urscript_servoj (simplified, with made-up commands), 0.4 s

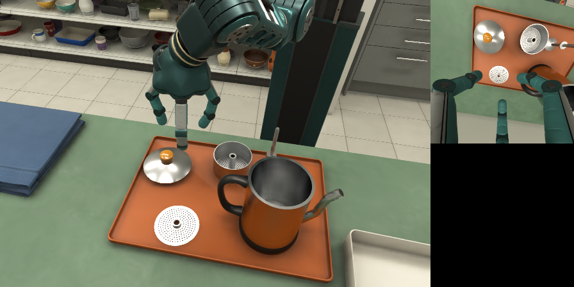R joints 5 34 84 -43 -108 -109, 546 -111 223, 2 -1 -100, 4 100 -1, 69, tips 0 -49 153, 34 20 153, -34 20 153. Torso joints 813. Camera 903 120 605, -64 -30 -71, -45 89 3
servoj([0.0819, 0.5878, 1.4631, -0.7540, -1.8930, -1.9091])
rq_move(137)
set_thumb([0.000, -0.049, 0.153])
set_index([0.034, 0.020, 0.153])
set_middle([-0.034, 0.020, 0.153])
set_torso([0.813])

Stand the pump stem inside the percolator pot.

servoj([-0.0471, 0.3477, 1.9546, -0.6545, -1.8731, -2.3303])
rq_move(197)
set_thumb([0.000, -0.029, 0.152])
set_index([0.020, 0.012, 0.152])
set_middle([-0.017, 0.010, 0.152])
